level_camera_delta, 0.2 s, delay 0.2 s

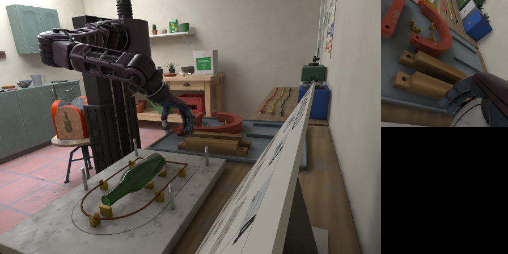R -53 216 686, 2 100 -5, 80 1 59, 44, tips 12 11 104, 17 68 105, 3 68 105, -11 68 102, -23 70 91. Base. Camera 321, -2 29 96, 100 6 0

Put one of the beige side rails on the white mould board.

R592507584504441503501t500501500i500500500m500500500r500500500 B500500500
